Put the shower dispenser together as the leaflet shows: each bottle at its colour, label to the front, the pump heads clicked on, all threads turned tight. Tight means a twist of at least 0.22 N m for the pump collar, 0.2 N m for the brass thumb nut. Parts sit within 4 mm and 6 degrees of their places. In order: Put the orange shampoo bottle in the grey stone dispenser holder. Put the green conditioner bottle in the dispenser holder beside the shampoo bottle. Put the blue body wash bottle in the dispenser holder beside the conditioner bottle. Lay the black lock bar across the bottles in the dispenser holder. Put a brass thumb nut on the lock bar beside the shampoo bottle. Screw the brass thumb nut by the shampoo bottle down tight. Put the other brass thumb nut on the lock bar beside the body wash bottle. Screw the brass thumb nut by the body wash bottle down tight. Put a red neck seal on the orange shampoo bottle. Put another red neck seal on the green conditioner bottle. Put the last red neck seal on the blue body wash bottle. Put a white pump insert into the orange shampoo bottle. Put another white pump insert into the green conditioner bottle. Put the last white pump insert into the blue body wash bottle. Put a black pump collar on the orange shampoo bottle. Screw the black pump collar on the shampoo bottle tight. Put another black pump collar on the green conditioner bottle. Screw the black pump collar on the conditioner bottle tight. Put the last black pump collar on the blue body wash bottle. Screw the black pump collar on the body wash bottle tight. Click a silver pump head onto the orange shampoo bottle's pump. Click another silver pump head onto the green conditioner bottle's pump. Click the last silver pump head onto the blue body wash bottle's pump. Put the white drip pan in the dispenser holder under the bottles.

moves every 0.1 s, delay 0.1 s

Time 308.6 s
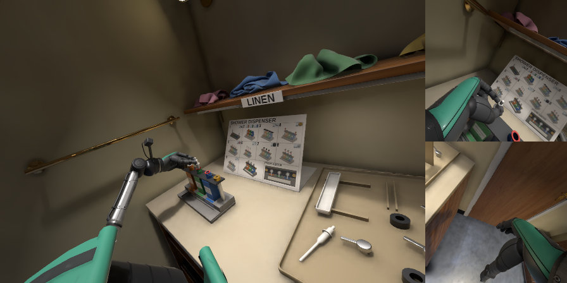C516 R592586208500600500592500540096t515488623i521606624m504606625r487607622l472604602e554583127 L460564413590544503503501400002t516466624i516443625m507455563r490457556l478458550e412577309 E567509

L500507500
L500506500
L500505500
L499505500
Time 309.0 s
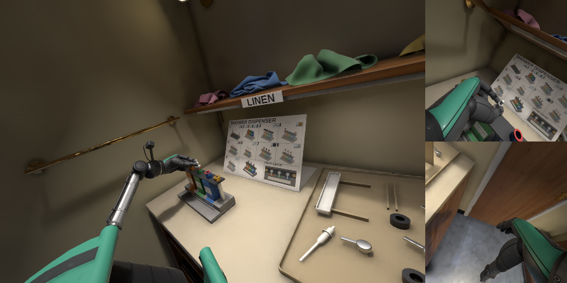C516 R592586208500600500592500540096t515488623i521606624m504606625r487607622l472604602e554583127 L460567413589545503503501400002t516466624i516443625m507455563r490457556l478458550e411577308 E567509

L499504500
L500503500
hold
L500500500
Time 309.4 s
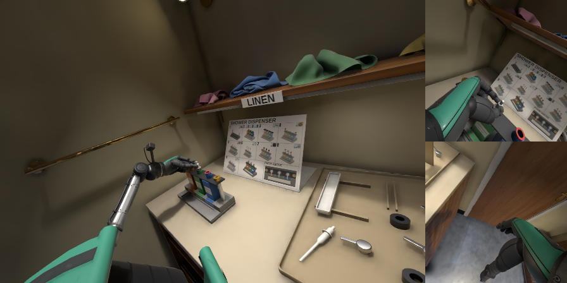C516 R592586208500600500592500540096t515488623i521606624m504606625r487607622l472604602e554583127 L460569413590544503503501400002t516466624i516443625m507455563r490457556l478458550e411578308 E567509

hold
Lt501491497i501507498
Lt500497499i500503499
L500499500t500501500i500499500
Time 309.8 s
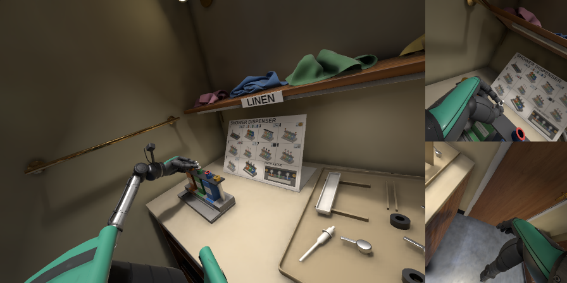C516 R592586208500600500592500540096t515488623i521606624m504606625r487607622l472604602e554583127 L460569413589545503503501400002t516466624i516442625m507455563r490457556l478458550e411578308 E567509

hold
Lt500502500i500499500
Lt500502500i500498500
Lt500504500i499496500
